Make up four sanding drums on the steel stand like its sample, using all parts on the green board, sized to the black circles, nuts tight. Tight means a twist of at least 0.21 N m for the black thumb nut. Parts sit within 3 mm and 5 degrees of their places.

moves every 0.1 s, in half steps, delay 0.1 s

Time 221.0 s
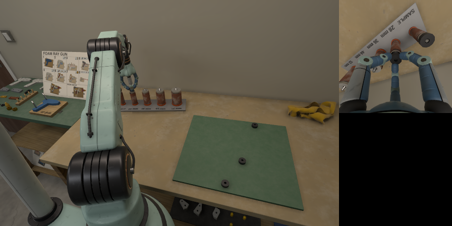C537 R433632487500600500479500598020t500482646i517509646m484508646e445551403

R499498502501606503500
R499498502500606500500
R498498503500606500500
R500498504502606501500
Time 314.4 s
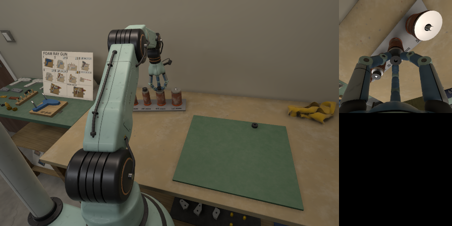C537 R473632484500600500515500401025t500480646i518511646m481511647e464546400

R500500500500408500500t500493500i506503500m495503500
R500500500498392499500i504502501m497502501
R500500500498392499500t500498501
R500500500500392500500
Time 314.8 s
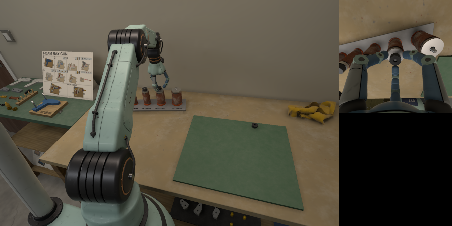C537 R473632484500600500573500432038t500473646i523514646m477513647e464546400

R500500500500390500500
R500500500498392499500
R500500500498390499500
R500500500500390500500
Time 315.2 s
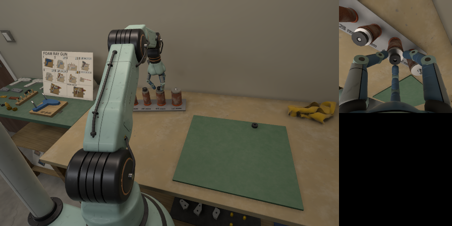C537 R473632484500600500600500508038t500473647i523514647m477513647e464546400

R500500500500392500500
R500500500498392499500
R500500500498392499500
R500500500500392500500
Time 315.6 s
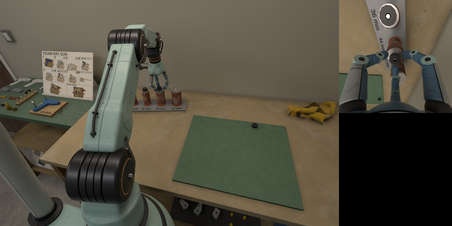C537 R473632484500600500561500579038t500473647i523514647m477513647e464545400

R500500500500392500500
R500500500498390499500
R500500500498392499500
R500500500498392499500
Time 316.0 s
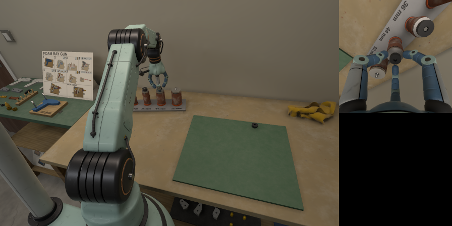C537 R473632484500600500483500598038t500473647i523514647m477513647e464545400

R500500500498392499500
R500500500500392500500
R500500500500392500500
R500500500498392499500
